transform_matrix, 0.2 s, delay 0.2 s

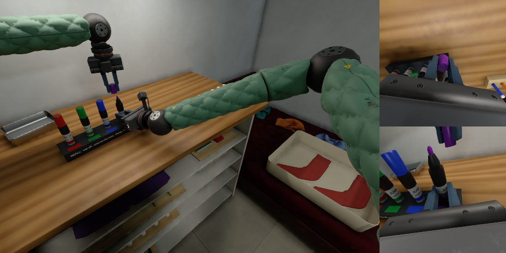R 747 264 57, 53 83 -17, 84 -54 0, 20. L 808 297 141, -1 -1 -100, 37 -93 0, 23. Base. Camera 150 2 437, 80 -1 -60, -1 -100 0
right matrix: 0.097 0.844 0.527 0.747 0.144 -0.536 0.832 0.264 0.985 -0.005 -0.173 0.057; gripper: 0.020
left matrix: 0.930 0.367 -0.009 0.808 0.367 -0.930 -0.007 0.297 -0.010 0.003 -1.000 0.141; gripper: 0.023
base: 0.000 0.000 0.000

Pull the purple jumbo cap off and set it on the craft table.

right matrix: 0.095 0.844 0.527 0.747 0.144 -0.536 0.832 0.264 0.985 -0.003 -0.173 0.057; gripper: 0.000
left matrix: 0.927 0.375 -0.001 0.823 0.375 -0.927 0.001 0.306 0.000 -0.001 -1.000 0.057; gripper: 0.000
